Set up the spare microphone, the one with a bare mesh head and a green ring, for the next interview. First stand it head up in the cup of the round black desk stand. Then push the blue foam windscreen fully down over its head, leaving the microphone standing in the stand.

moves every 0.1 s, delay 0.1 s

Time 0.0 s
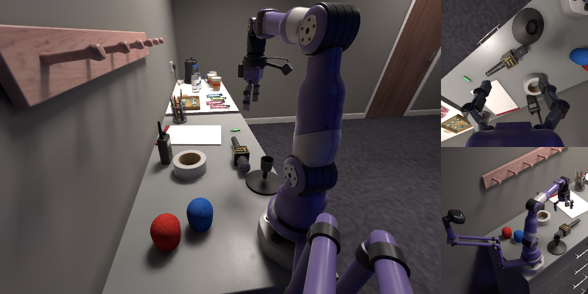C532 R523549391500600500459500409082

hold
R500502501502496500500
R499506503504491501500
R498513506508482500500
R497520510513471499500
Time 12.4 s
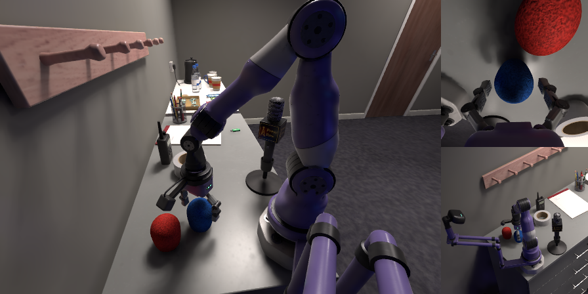C532 R486600329500600500414500551081

R500512500
R500505500
R500502500
hold
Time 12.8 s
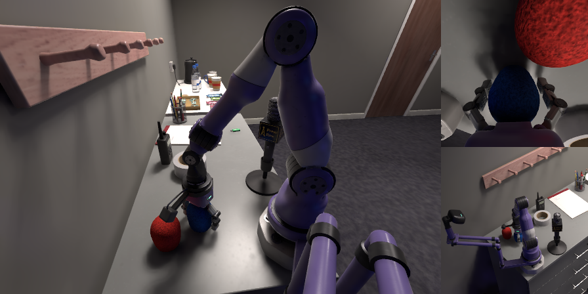C532 R486606329500600500414500551072

hold
hold
hold
hold
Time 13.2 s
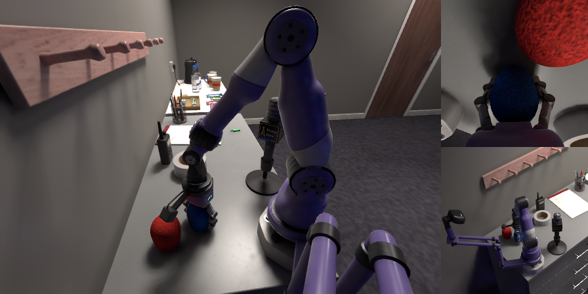C532 R486606329500600500414500551060

hold
hold
hold
R500494501
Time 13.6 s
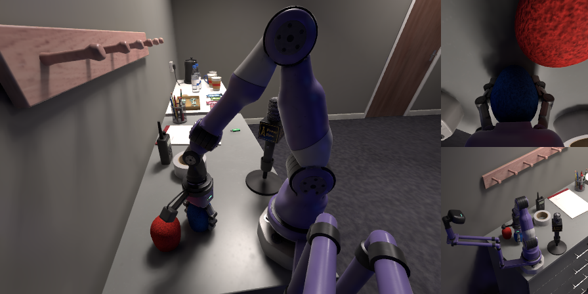C532 R486606329500600500414500551059

R501485503
R505474508
R510466514
R514461519500501499500
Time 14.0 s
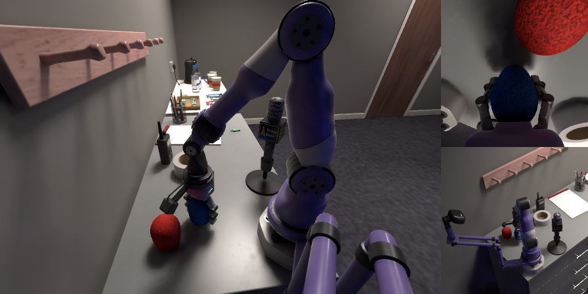C532 R487600331500600500414500551059

R517458522
R518456522499501499500
R519456521
R520457520
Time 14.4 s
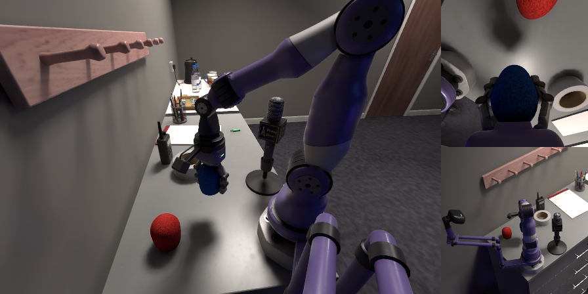C532 R494581340500600499415501552058

R521457519
R522457519501501499500
R523458518
R524458517500501499500
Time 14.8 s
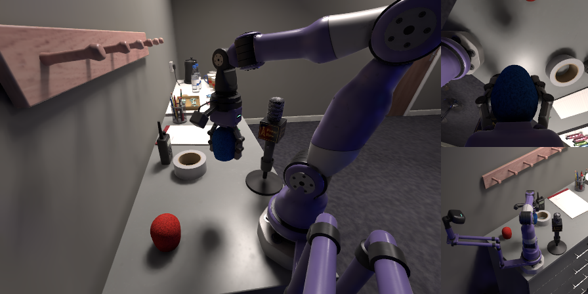C532 R503562349500600499415501552059

R525457517500501500500
R525457516501501500500
R525459515501501501500
R529461517
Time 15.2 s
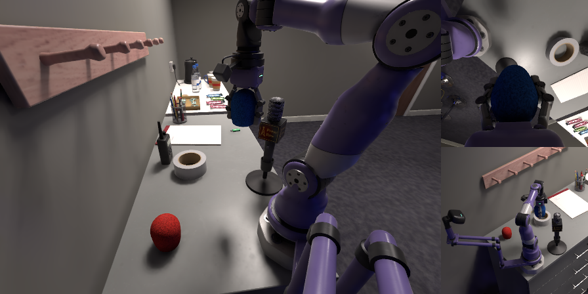C532 R514543356500600499416500554059

R532466518501501499500
R535479520
R534493521500501498500
R526502517
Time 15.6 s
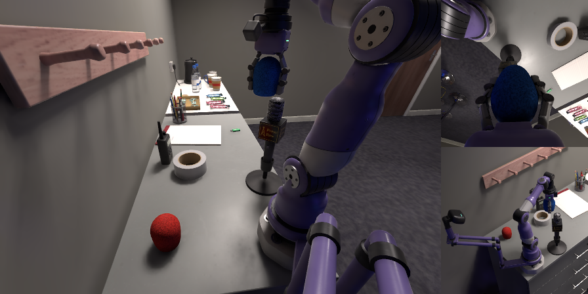C532 R528529364499600500416499555059

R516506511
R507504505
hold
hold
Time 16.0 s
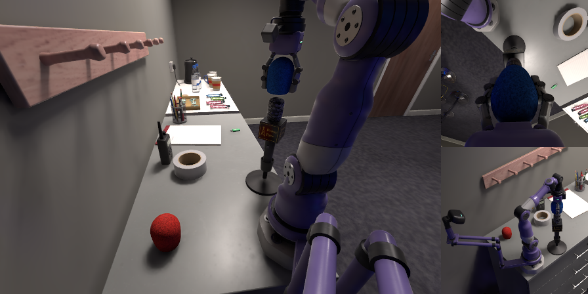C532 R535530369500600500417500556059

R501505500
R501510500
R501512500
R501511500500500500506
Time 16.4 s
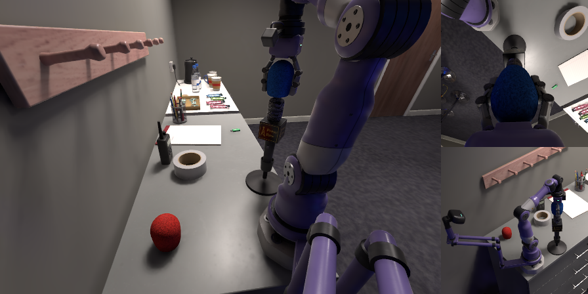C532 R536532369500600500417500556059

R500510500
R500509501
R500511500
R500514500500500500517
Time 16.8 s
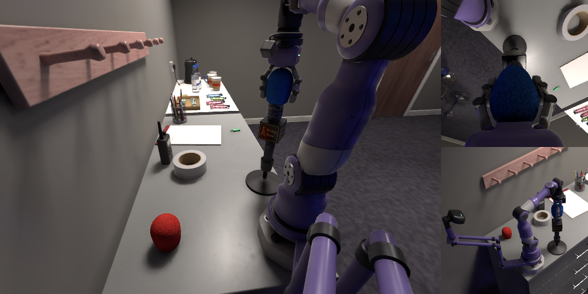C532 R536537369500600500417500556065

R500520500
R500527500
R500520500
R500513500
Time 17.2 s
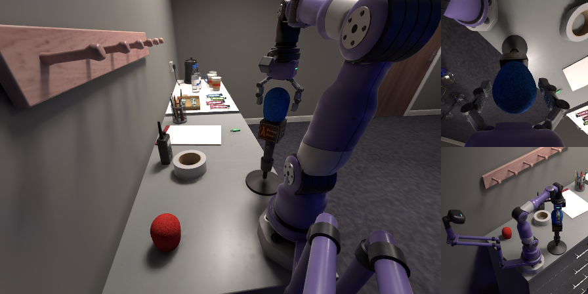C532 R536543369500600500417500555082

R500509500
R500506500
hold
hold
